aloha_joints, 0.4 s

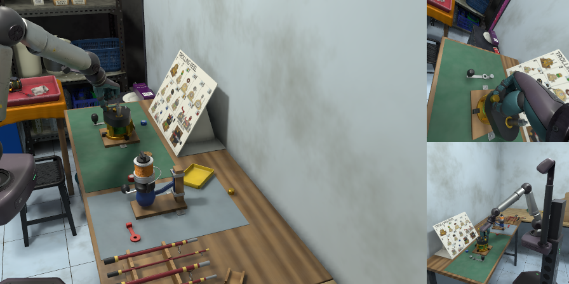R joints -27 21 32 104 4 22 -24, 324 439 127, 1 1 -100, 27 96 1, 5, tips 10 33 125, 20 61 127, 6 44 69, -10 41 63, -21 41 57. Torso joints 575. Base. Camera 639 -1053 794, 5 88 -48, 100 -5 3
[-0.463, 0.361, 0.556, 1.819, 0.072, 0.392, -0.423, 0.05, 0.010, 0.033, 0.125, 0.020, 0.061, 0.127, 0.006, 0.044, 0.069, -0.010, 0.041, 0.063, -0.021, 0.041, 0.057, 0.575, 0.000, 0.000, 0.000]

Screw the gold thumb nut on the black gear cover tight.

[-0.464, 0.360, 0.554, 1.819, 0.071, 0.392, -0.422, 0.07, 0.017, 0.030, 0.125, 0.015, 0.064, 0.127, 0.006, 0.044, 0.068, -0.010, 0.041, 0.062, -0.021, 0.041, 0.056, 0.575, 0.000, 0.000, 0.000]
